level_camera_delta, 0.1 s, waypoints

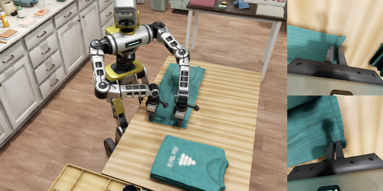R 48 1231 1262, 0 100 0, -36 0 -93, 7. L 206 1230 1200, 0 100 0, -36 0 -93, 11. Base. Camera 2048, -1 64 77, 100 1 0

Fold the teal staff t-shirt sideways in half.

R500502500500500501531 L500502500501500501498 B500500500
